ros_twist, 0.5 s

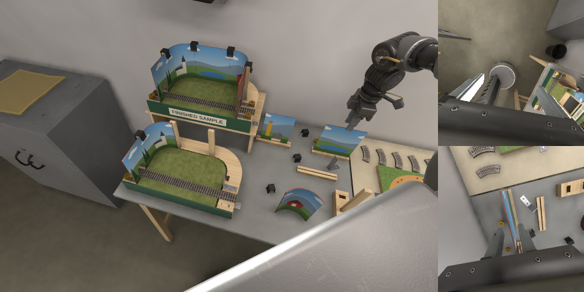R 434 -695 197, 1 0 -100, -77 64 -1, 31. L 330 400 498, 0 -1 -100, 82 -57 0, 110. Base. Head -23 52. Camera 119 -30 767, 57 -24 -79, -39 -92 0

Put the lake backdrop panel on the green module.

right_twist: {linear: {x: 0.000, y: -0.006, z: -0.047}, angular: {x: 0.00, y: 0.00, z: 0.00}}
right_gripper: {position: 0.031}
left_twist: {linear: {x: 0.000, y: 0.000, z: 0.000}, angular: {x: 0.00, y: 0.00, z: 0.00}}
left_gripper: {position: 0.110}
cmd_vel: {linear: {x: 0.000, y: 0.000}, angular: {z: 0.000}}
head: {pan: 0.00, tilt: 0.00}
